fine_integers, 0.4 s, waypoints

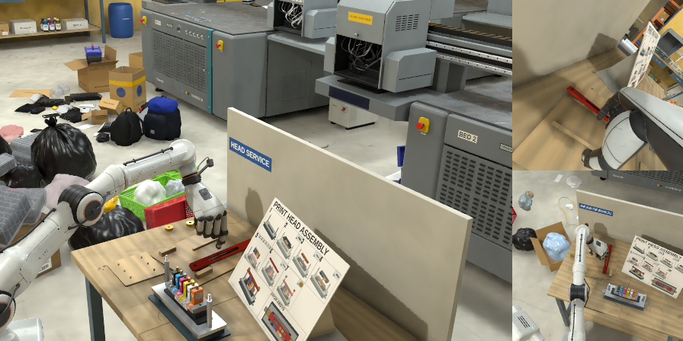R 736 313 50, -4 10 -99, 42 -90 -11, 48, tips 22 19 176, 21 114 178, 9 62 106, -14 57 94, -31 56 85. Base. Camera 229 -1426 1055, 33 86 -39, 94 -35 3
73553,31337,4968,-29648,-6585,309,4774,2191,1890,17648,2097,11415,17825,887,6172,10571,-1396,5693,9415,-3052,5576,8458,0,0,0

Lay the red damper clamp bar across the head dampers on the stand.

74895,27868,4486,-29656,-6579,410,4797,2172,1864,17649,2119,11419,17814,885,6172,10582,-1399,5697,9432,-3024,5576,8487,6,3,-1
